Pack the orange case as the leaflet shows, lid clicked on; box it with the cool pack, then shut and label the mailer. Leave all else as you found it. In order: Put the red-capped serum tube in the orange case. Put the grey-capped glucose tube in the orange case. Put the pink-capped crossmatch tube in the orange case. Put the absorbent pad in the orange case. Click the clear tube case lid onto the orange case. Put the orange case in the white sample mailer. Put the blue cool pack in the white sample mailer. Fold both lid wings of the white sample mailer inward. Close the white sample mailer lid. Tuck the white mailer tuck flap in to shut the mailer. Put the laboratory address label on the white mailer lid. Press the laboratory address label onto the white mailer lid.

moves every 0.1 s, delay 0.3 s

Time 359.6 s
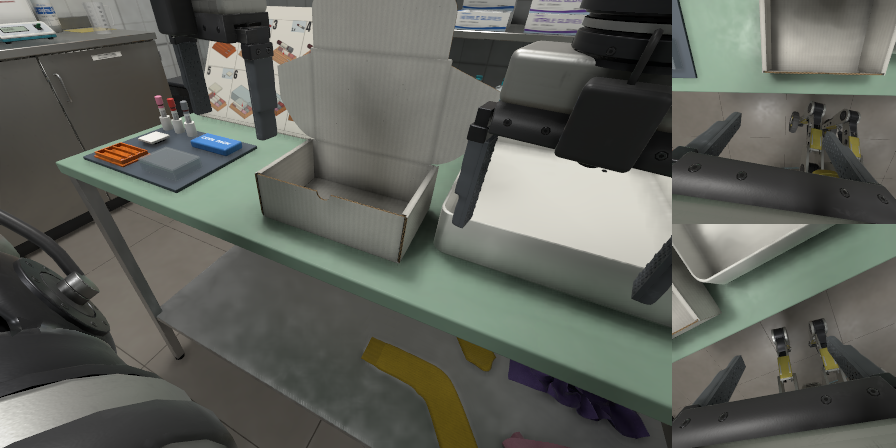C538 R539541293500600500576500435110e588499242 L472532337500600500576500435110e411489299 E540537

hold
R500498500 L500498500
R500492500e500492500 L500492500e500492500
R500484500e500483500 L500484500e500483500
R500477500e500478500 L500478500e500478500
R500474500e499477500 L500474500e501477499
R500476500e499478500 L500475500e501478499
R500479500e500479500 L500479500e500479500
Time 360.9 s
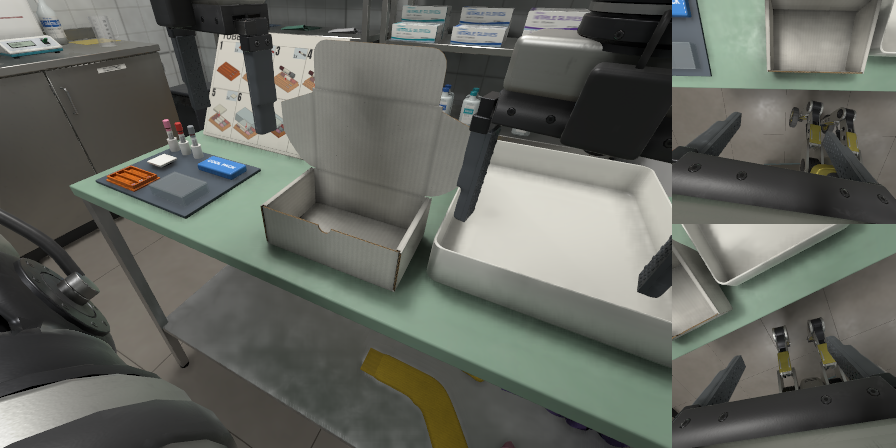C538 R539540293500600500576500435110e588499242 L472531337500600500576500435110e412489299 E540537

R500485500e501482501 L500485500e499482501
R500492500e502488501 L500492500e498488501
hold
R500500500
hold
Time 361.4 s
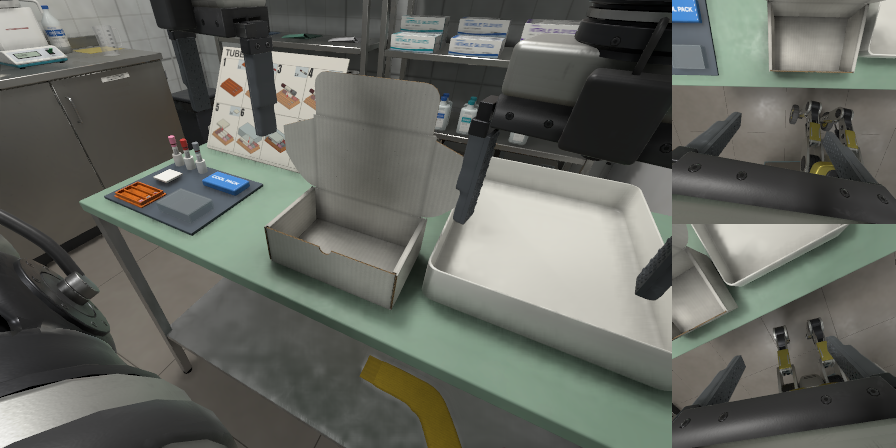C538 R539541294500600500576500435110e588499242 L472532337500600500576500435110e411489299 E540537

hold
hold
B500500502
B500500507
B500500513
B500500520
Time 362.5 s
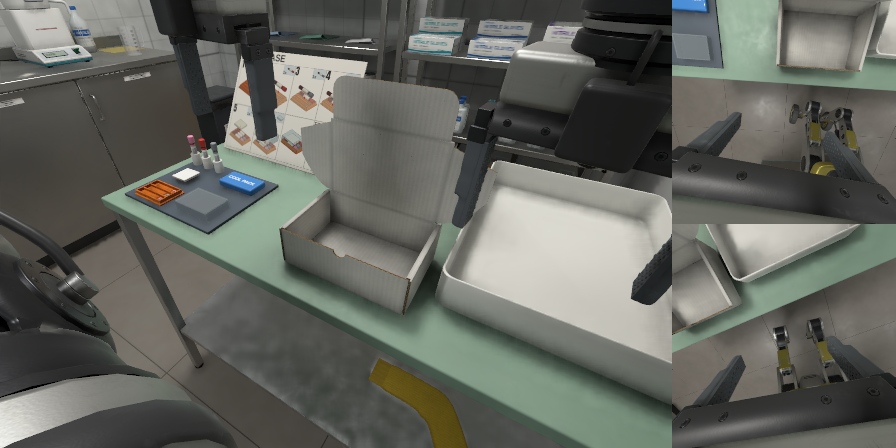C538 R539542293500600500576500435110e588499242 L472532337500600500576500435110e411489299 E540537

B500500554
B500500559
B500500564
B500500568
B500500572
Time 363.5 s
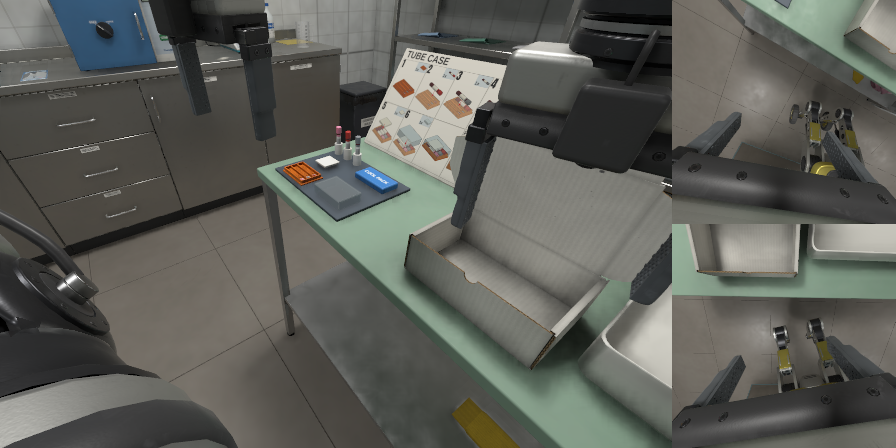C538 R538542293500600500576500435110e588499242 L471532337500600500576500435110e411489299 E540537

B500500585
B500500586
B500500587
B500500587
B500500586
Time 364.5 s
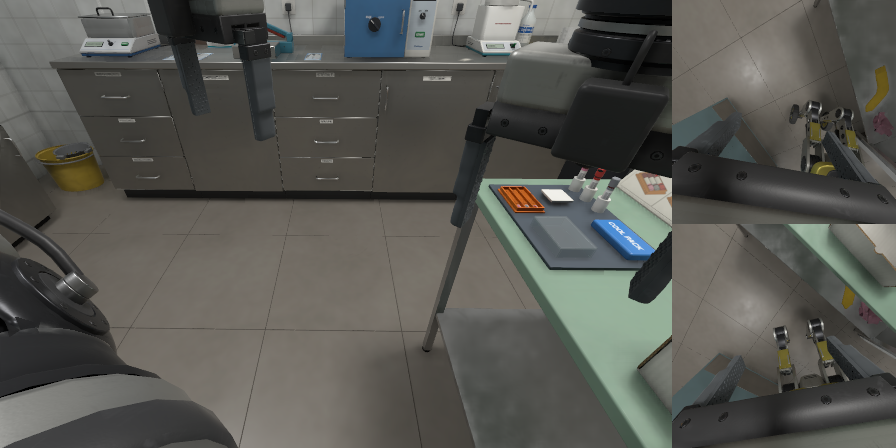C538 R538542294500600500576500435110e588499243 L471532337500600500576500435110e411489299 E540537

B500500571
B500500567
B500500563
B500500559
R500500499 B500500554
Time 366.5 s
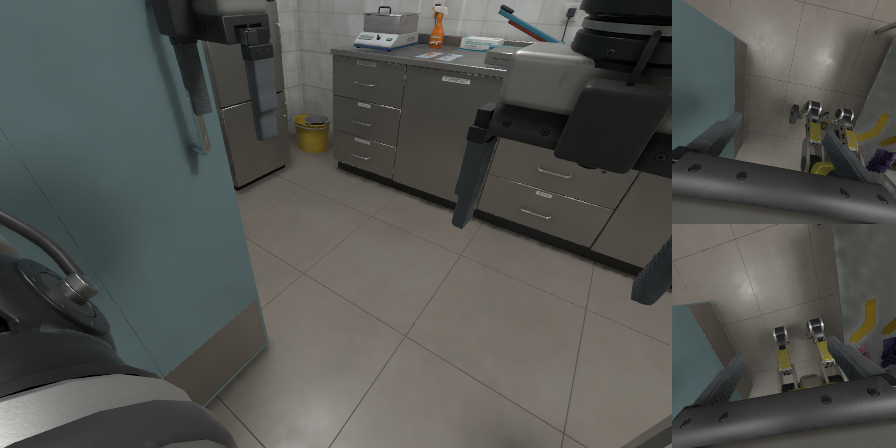C537 R539541294500600500576500435110e588499243 L472532337500600500576500435110e411489299 E541537

B564500500
B563500500
B558500500
B551500500
B542500500
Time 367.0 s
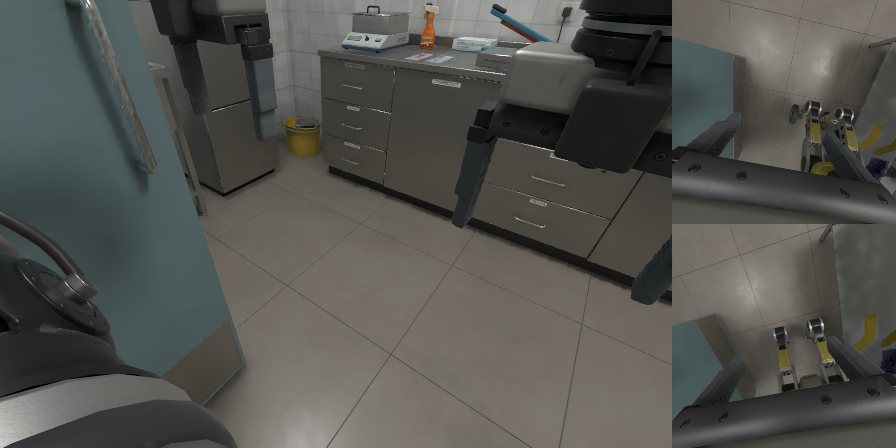C538 R539542294500600500576500435110e588499242 L472532337500600500576500435110e411489299 E540537

B531500500
B518500500
B505500499
B499500495
B499500488
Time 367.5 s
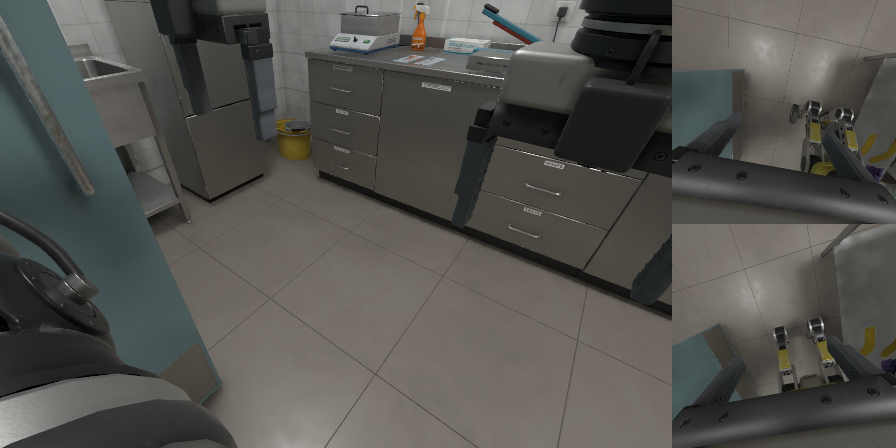C538 R539542293500600500576500435110e588499242 L472532337500600500576500435110e411489299 E540537

B500500480
L502500501 B501500472
B501500466
R501500499 B500500459
B500500453
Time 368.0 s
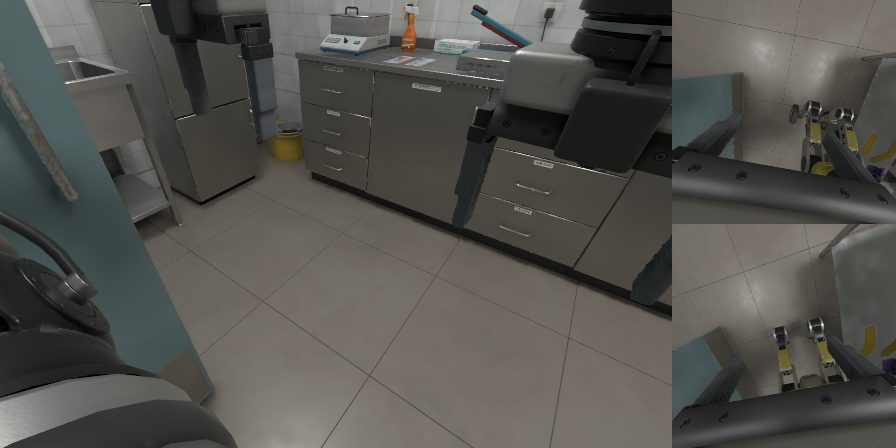C538 R539542293500600500576500435110e588499242 L472532337500600500576500435110e411489299 E541537

B500500446
L501500500 B500500441
B500500436
B500500431
B500500427
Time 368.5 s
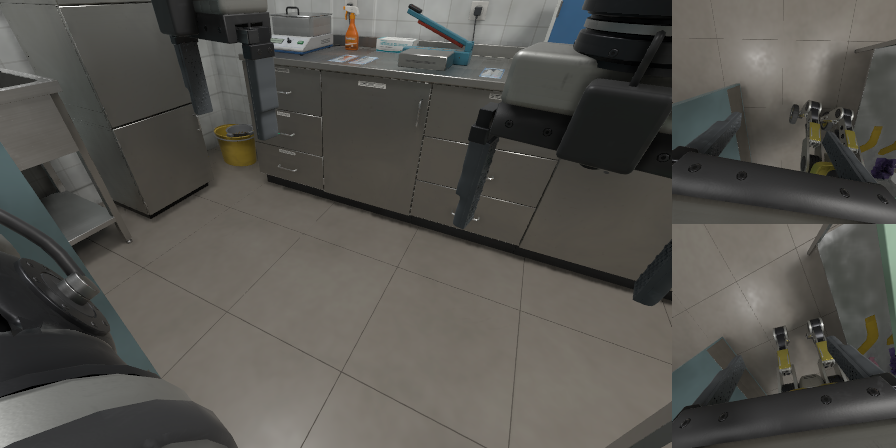C538 R539542293500600500576500435110e588499242 L472532337500600500576500435110e411489299 E541537

B500500423
B500500421
B500500418
B500500416
B500500415
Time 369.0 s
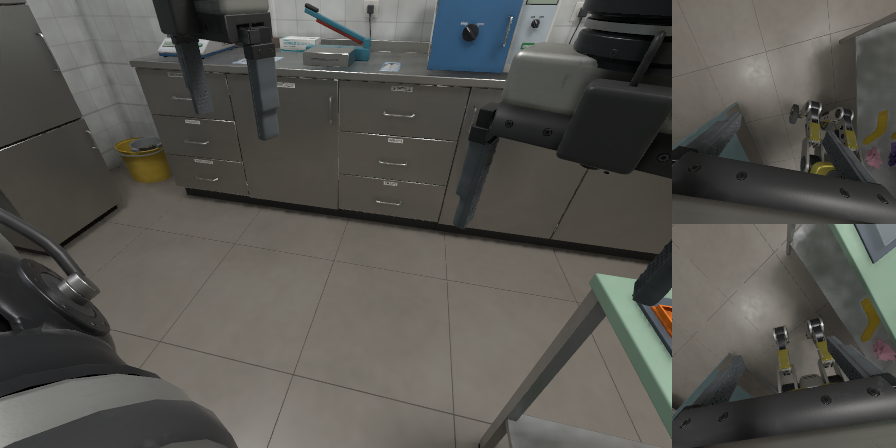C538 R539542293500600500576500435110e588499242 L472532337500600500576500435110e412488299 E540537

B500500415
B500500415
B500500416
B500500417
B500500420
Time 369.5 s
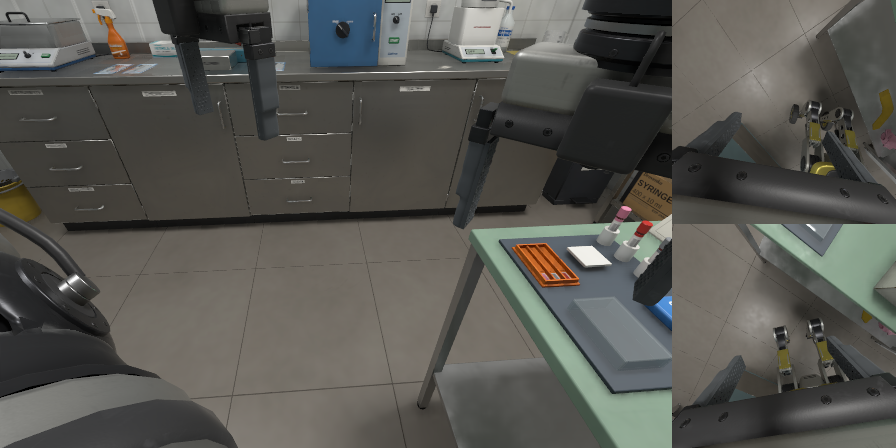C538 R539542293500600500576500435110e588499242 L472532337500600500576500435110e412488299 E540537

B500500422
B500500426
B500500430
B500500434
B500500439
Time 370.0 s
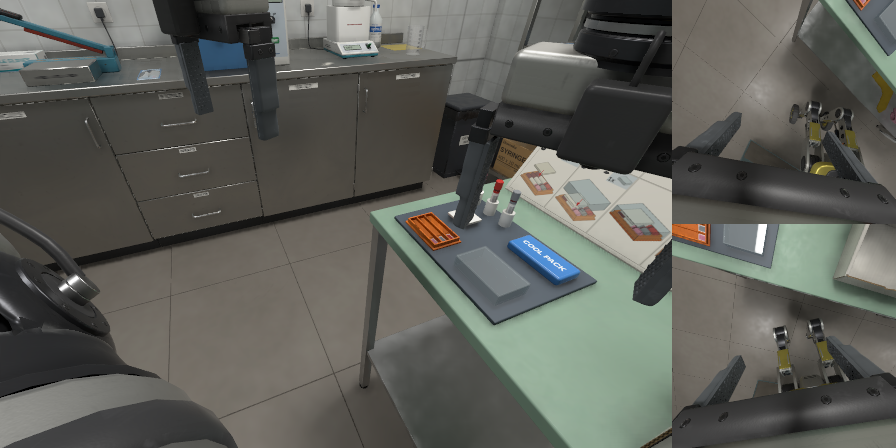C538 R539542293500600500576500435110e588499242 L472532337500600500576500435110e412488299 E540537

B500500445
B500500451
B500500457
B500500463
L499500500 B500500470
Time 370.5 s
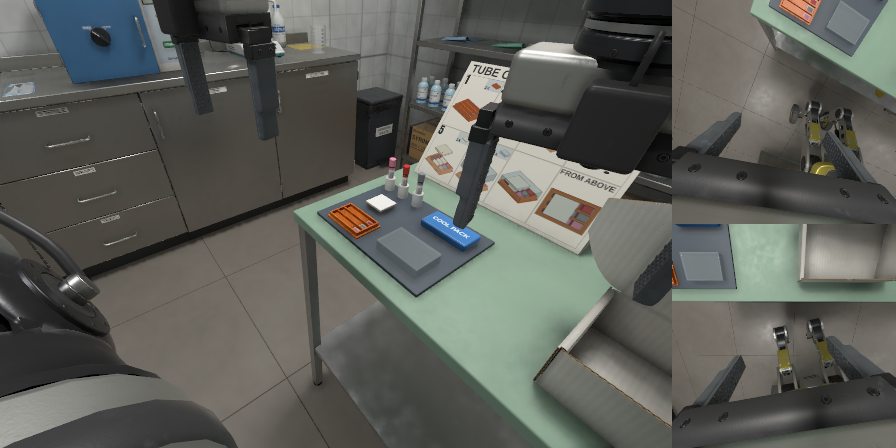C538 R539542293500600500576500435110e588499242 L472532337500600500576500435110e411488299 E540537

B500500477
B500500485
R499500501 L499500500 B500500493
hold
hold
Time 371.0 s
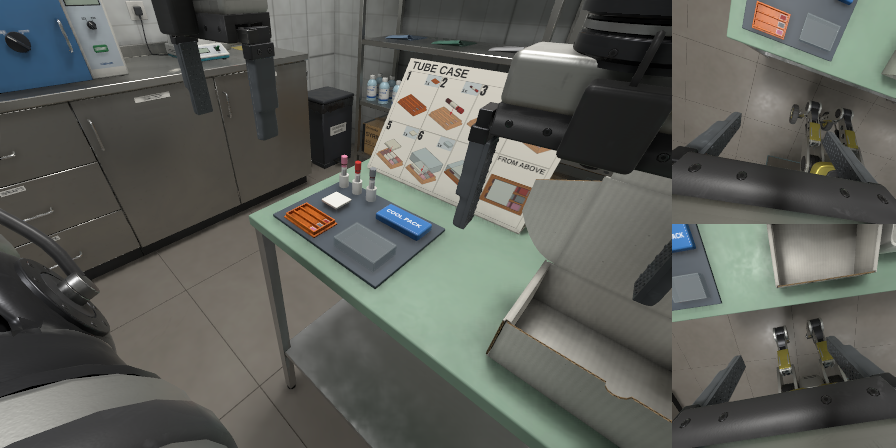C538 R539542293500600500576500435110e588499242 L472532337500600500576500435110e411489299 E540537

hold
hold
E489501
E464503
E433505
E410507
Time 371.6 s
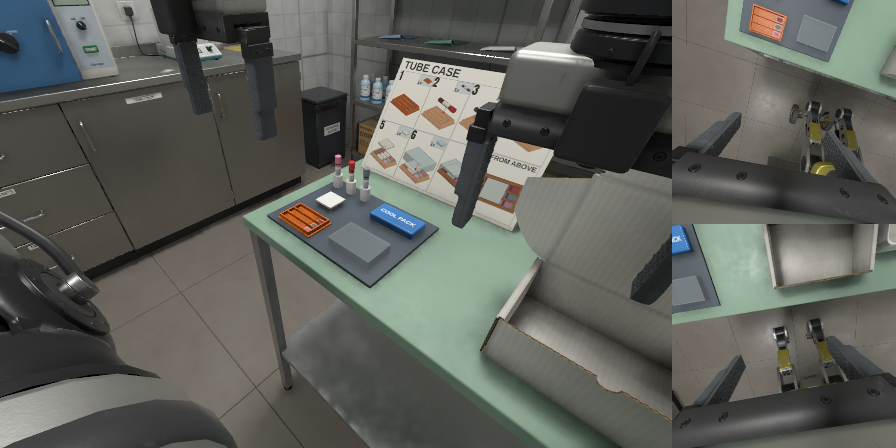C538 R539542294500600500576500435110e588499242 L472532337500600500576500435110e411489299 E540537

E408507
E428506
hold
hold
hold
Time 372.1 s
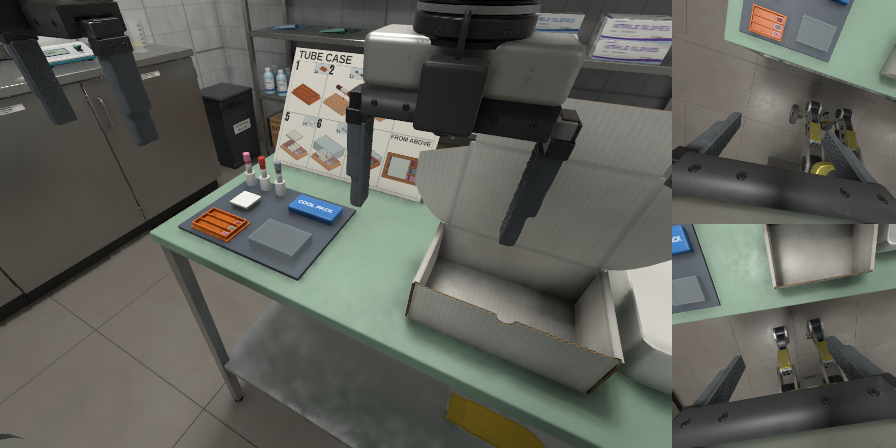C539 R516541303500600500593500463110e579498270 L438532322500600500593500463110e393488267 E522539

hold
hold
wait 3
L498500503501496498500
L495500507502491494500
L491500512504485490500
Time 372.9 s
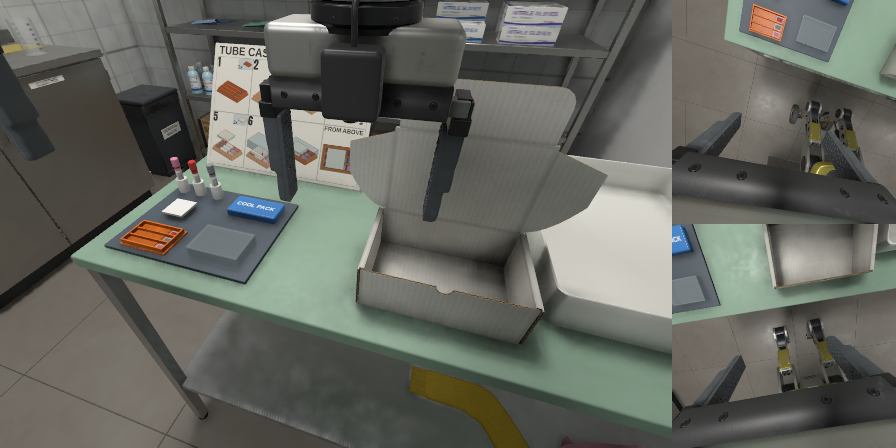C540 R505541304500600500597500477110e572498281 L426531312500600500597500476110e389488251 E513539

L488500516505479486500
L485501521504473482500
L481502526503468478500e482530498
L478505531502465475500e481536501
L477509535500463472500e483539503
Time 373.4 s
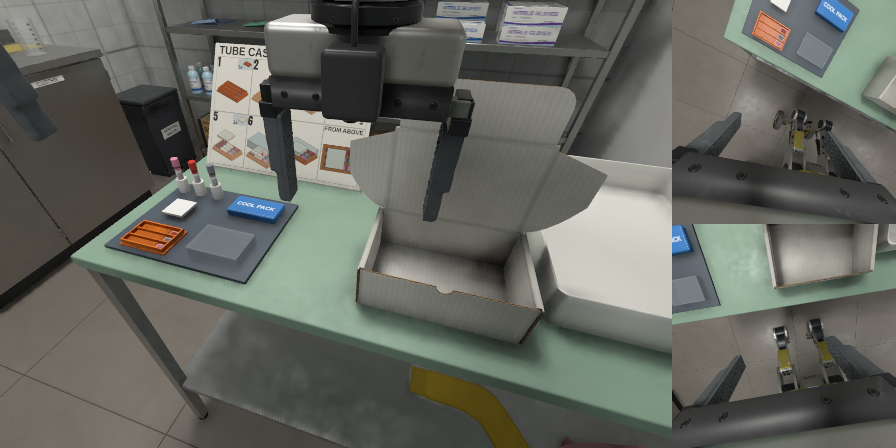C540 R505541304500600500597500477110e572498281 L422531317513599506599487497110e385493249 E513539

L477514539496461470500e486539507
L479518542493461469500e488542513
L483522546490463468500e492541518
L488525548487465468500e496540524
L493527550484467470500e501535528
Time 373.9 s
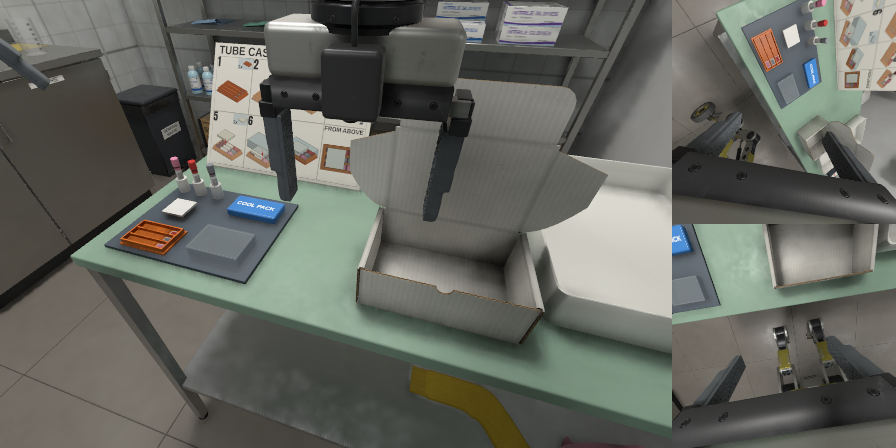C540 R505541304500600500597500477110e572498281 L411535334548584527564446555110e376511251 E513539

L500526551483470472500
L506526549483473474500e508525532
Re500498500 L510522547484476477500e511518531
L513518544485479481500e512512531
L515513542486481484500e513507531
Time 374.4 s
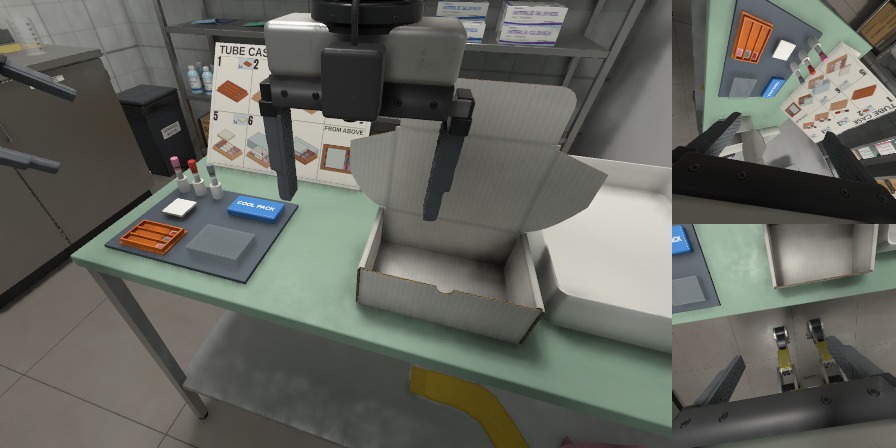C540 R505541304500600500597500477110e572498281 L406548360566560546485451586110e375531264 E513539

L515511536487485487500e513502526
L512506529490488490500e512499522
L510503522493490492500
L507502516495492495500
L504501509497495497500
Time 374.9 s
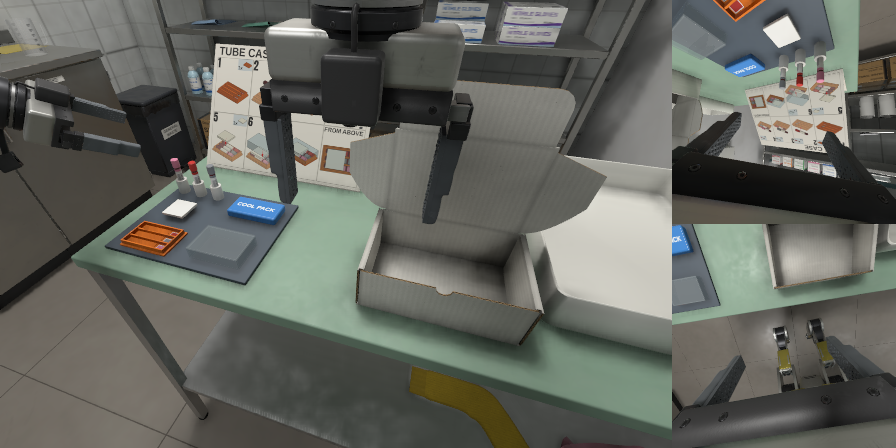C540 R505541304500600500597500476110e572498281 L413558382566551555442488581110e382538281 E513539

L502500504
hold
L500500500
hold
R501500500500500500496 L500501500500500501460
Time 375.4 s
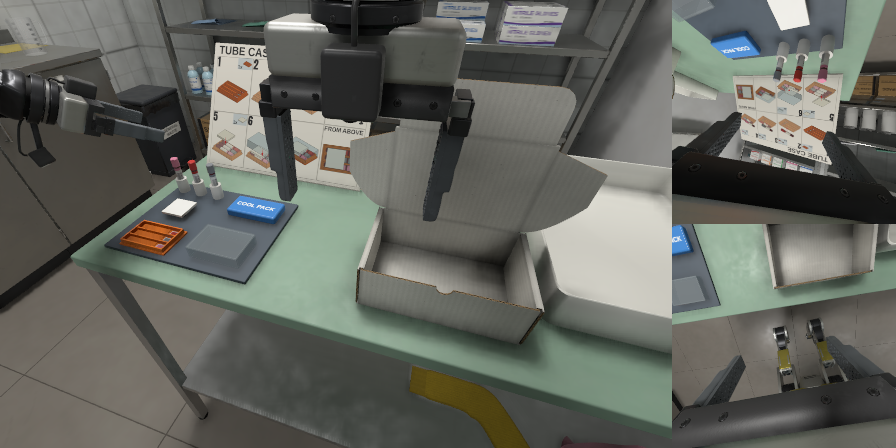C540 R505541304500600500597500477110e572498281 L416558390564550558433501574110e385538286 E513539

R507500502500496500500 L503517504497495503460
R517500504500492501490 L507537509493488506460
R532500507501485502500 L510549514491483508462
R545500510502478503490 L509548516492482508500
R551500512502475503500 L506532511495488505500
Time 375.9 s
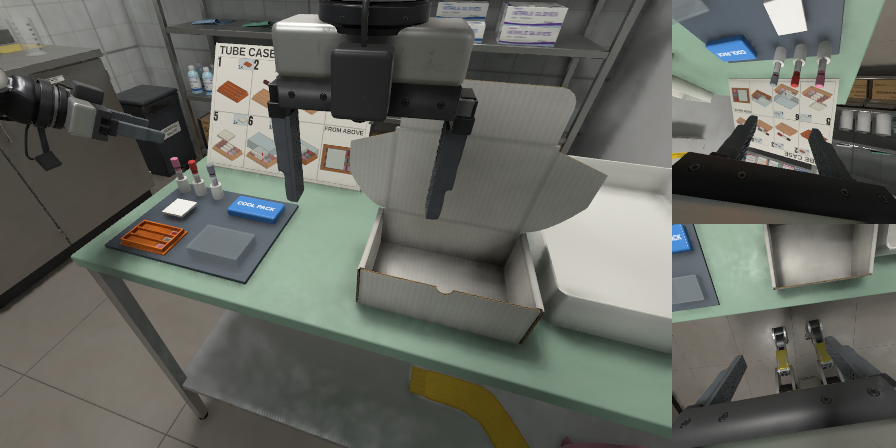C540 R507541305500600500598500480096e573498281 L417563391560554560429501570057e386538286 E513539

R552500512502474503490 L502513504
R552500511502474503500 Le500496501
R552500511503474502490
R553500512503474502500e531510478
R552500512503474502489e528504475 L500500500
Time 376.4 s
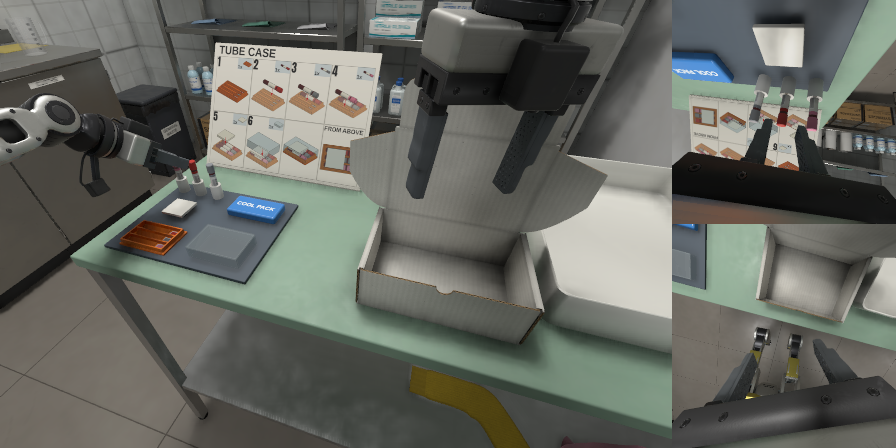C540 R531541310493600502597506522076e593507276 L420580396542564564416500554031e388541289 E513539

R552499512504475502500e524506477
R552500512505474502490e521511480
R552501512505474502500e518511482
R552500512505474502490e514510486
R552500512505474501500
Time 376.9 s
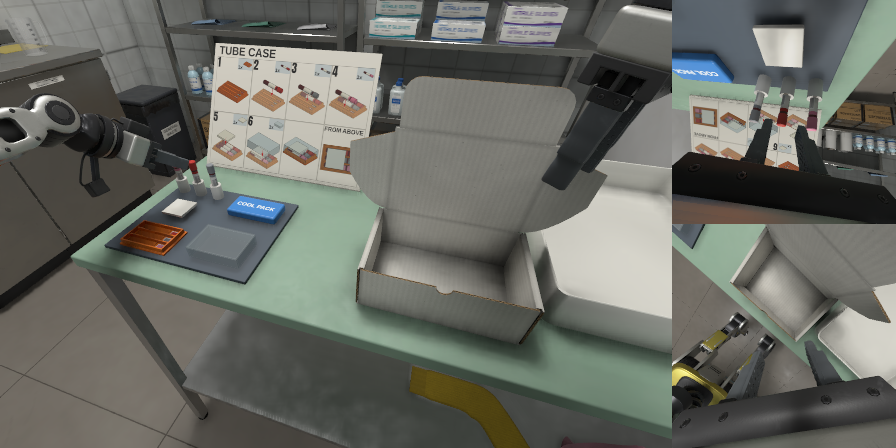C540 R559541316487599504576507564045e609513265 L420580396542564564416500555031e388539289 E513539

R551500512506475501497
R540500509505480501500
R526500505503487500500
R512500503502493500500
R504500502
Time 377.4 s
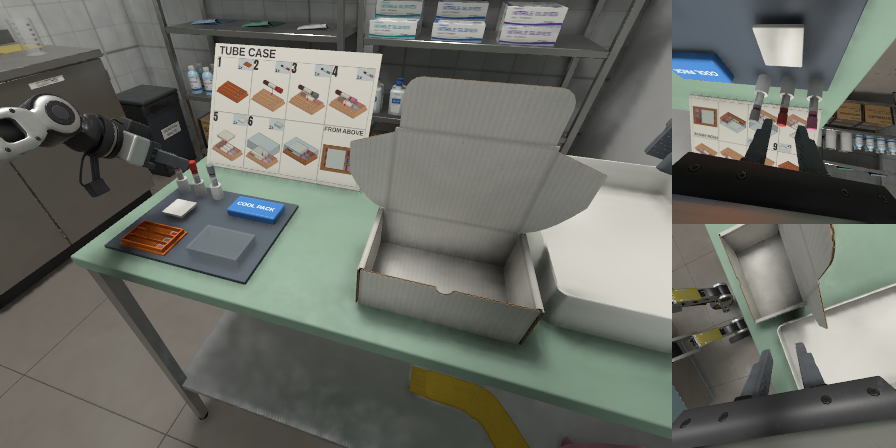C540 R587541322481598506539502592032e616518257 L420580396542564564416500555031e388540289 E513539

hold
hold
hold
hold
L503506504
L507512508500499500500
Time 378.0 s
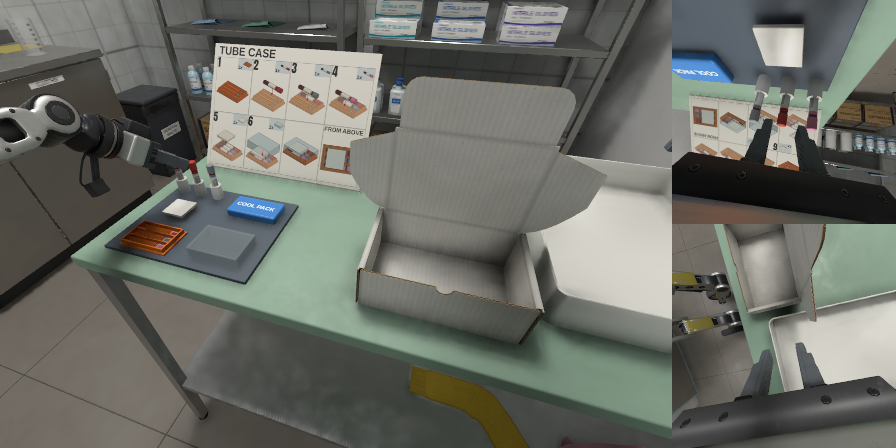C540 R592541324480598506531500595032e617519257 L420580396542564564416500555031e388540289 E513539

R500500500 L509516510
L507514510
L504508506
L501503502
hold
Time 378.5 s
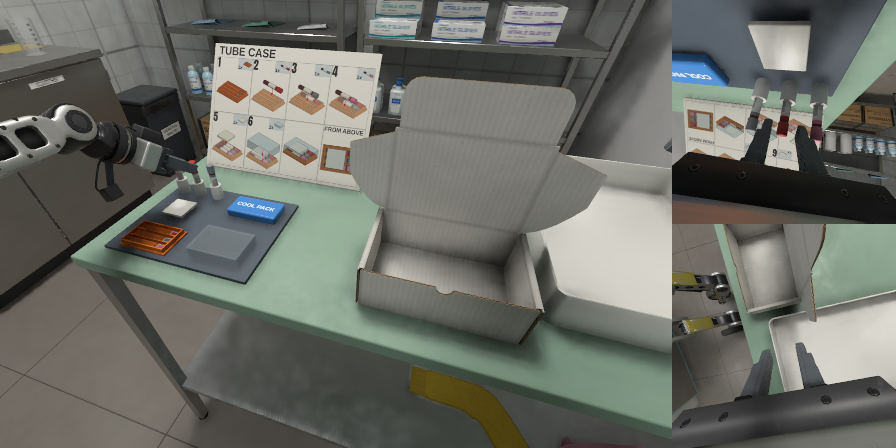C540 R592541324480598506531500595032e617519257 L423585399541564564416500554031e390541292 E513539

L500500500500500500478
hold
hold
hold
hold
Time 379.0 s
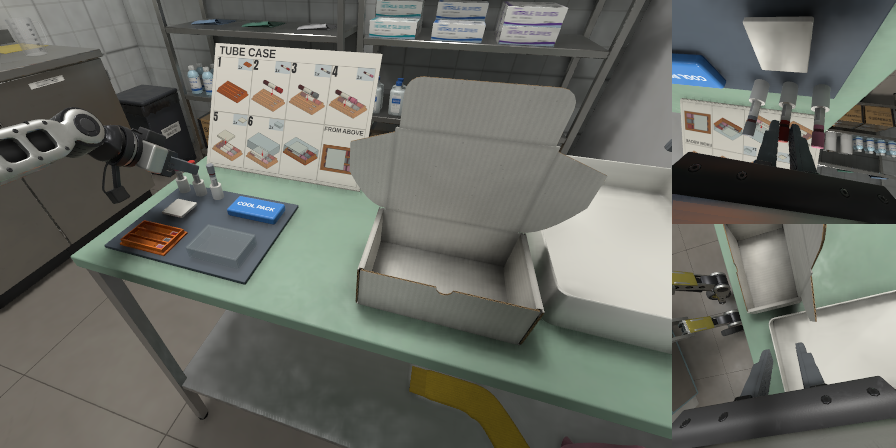C540 R592541324480598506531500595032e617519257 L423586401541564565416500554014e392542294 E513539

hold
L500489500
L500478500
L500472500
L500474499500501501500
L497482494500503508500
L494491487500506516500
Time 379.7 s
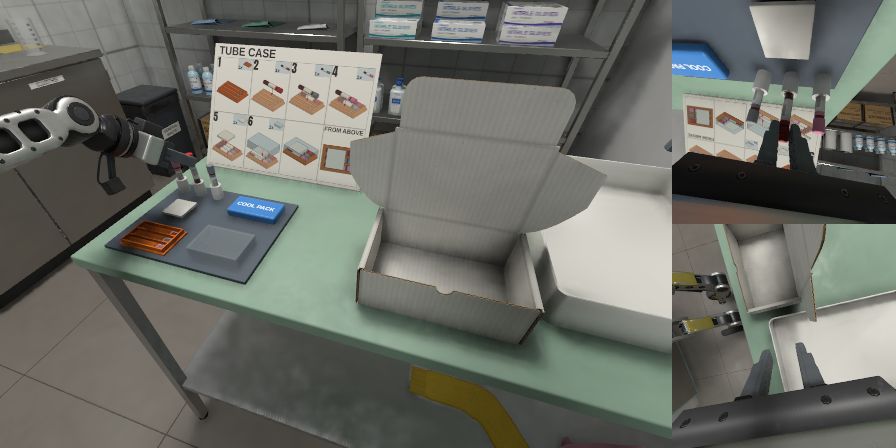C540 R592541324480598506531500595032e617519257 L423580401541564565416500554014e391541294 E513539

L493496480499509525500
L493498475498512530500
L494502472496514532500
L497506472494515532500
L501510473492516531500e502492501
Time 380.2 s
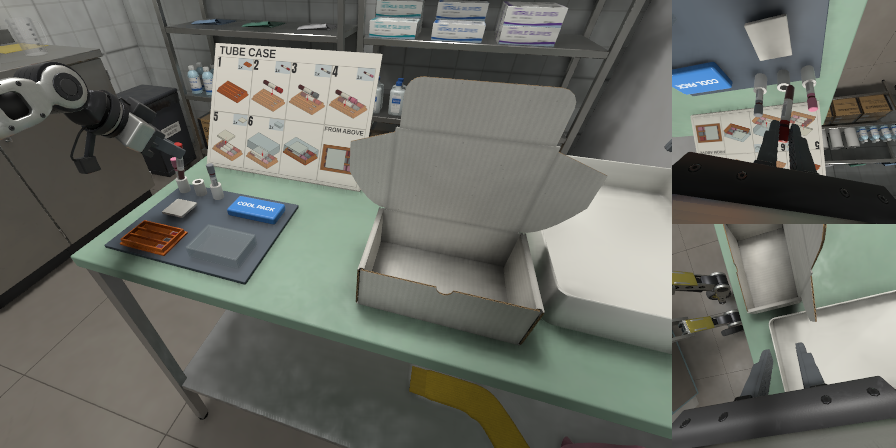C540 R592541324480598506531500595032e617519257 L421573394528574561425477562014e389536291 E513539

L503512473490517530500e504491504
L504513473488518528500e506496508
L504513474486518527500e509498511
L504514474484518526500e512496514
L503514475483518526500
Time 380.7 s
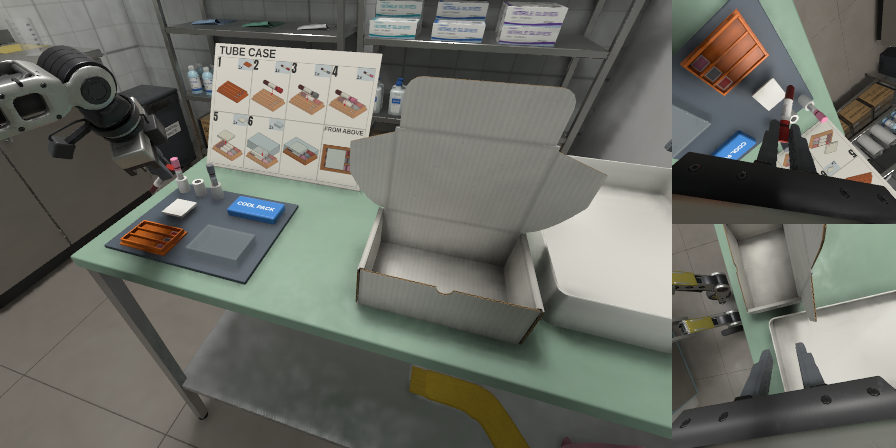C540 R592541324480598506531500595032e617519257 L420577379496589546468455583014e388531290 E513539

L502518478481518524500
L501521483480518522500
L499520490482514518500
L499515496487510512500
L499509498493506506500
